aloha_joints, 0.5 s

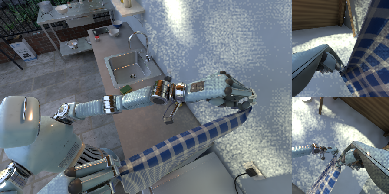R joints 116 52 -36 63 104 -59 -3, 557 14 1579, 35 51 -79, 45 65 62, 0, tips 19 79 127, 19 92 126, 7 68 81, -10 64 58, -22 62 51. L joints 109 41 -20 27 29 -22 3, 811 291 1578, 87 14 -46, -47 2 -88, 0, tips 17 -71 127, 20 -84 124, 6 -62 79, -10 -64 58, -22 -62 51. Torso joints 400. Camera 647 8 1885, -25 54 -80, 92 38 -3
[1.894, 0.721, -0.343, 0.478, 0.512, -0.378, 0.056, 0.00, 0.017, -0.071, 0.127, 0.020, -0.084, 0.124, 0.006, -0.062, 0.079, -0.010, -0.064, 0.058, -0.022, -0.062, 0.051, 2.022, 0.904, -0.633, 1.096, 1.809, -1.032, -0.053, 0.00, 0.019, 0.079, 0.127, 0.019, 0.092, 0.126, 0.007, 0.068, 0.081, -0.010, 0.064, 0.058, -0.022, 0.062, 0.051, 0.400]

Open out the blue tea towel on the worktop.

[1.893, 0.720, -0.343, 0.477, 0.510, -0.375, 0.058, 0.00, 0.018, -0.095, 0.116, 0.024, -0.065, 0.116, 0.008, -0.061, 0.074, -0.010, -0.065, 0.058, -0.022, -0.062, 0.051, 2.022, 0.905, -0.633, 1.098, 1.809, -1.032, -0.052, 0.00, 0.018, 0.102, 0.115, 0.023, 0.068, 0.116, 0.007, 0.067, 0.077, -0.010, 0.065, 0.058, -0.021, 0.062, 0.051, 0.400]
